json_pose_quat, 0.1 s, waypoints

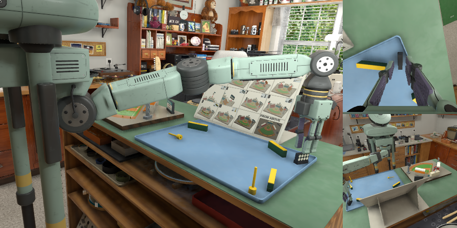R 740 -458 65, 0 0 -100, -40 -92 0, 28. Base. Camera -66 -699 349, 67 69 -27, 73 -68 5
{"arm": {"position": [0.740, -0.458, 0.065], "rotation": [0.000, -0.979, 0.206, 0.002], "gripper": 0.028}, "base": [0.000, 0.000, 0.000]}

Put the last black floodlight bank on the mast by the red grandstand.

{"arm": {"position": [0.740, -0.458, 0.046], "rotation": [0.002, -0.978, 0.208, 0.001]}}
